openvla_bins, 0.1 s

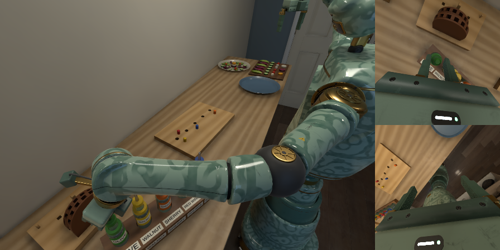R 500 -477 914, 2 79 61, 93 -23 27, 110. L -205 221 468, -38 65 66, 33 -58 75, 31. Base. Camera 653, -2 -79 -61

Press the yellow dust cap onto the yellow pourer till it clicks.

128 128 128 128 128 128 255 132 113 128 128 129 127 71 128 128 128
